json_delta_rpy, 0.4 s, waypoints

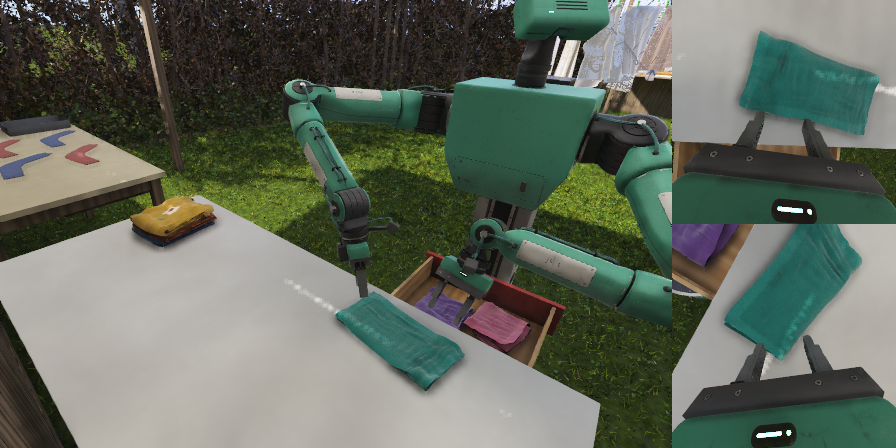R 545 -143 905, 8 29 -95, 70 66 26, 56. L 467 43 885, 39 -14 -91, -7 -99 13, 56. Base. Camera 1111 225 1461, -68 -55 -49, -64 77 3

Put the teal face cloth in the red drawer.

{"right": {"position": {"x": 31.0, "y": 32.7, "z": -7.9}, "rotation": {"roll": -5.2, "pitch": 7.9, "yaw": 17.0}}, "left": {"position": {"x": 7.4, "y": -36.8, "z": -8.0}, "rotation": {"roll": 3.9, "pitch": 6.0, "yaw": -1.0}}, "base": {"forward": 0.1, "left": 0.0, "turn_left": 0.0}}
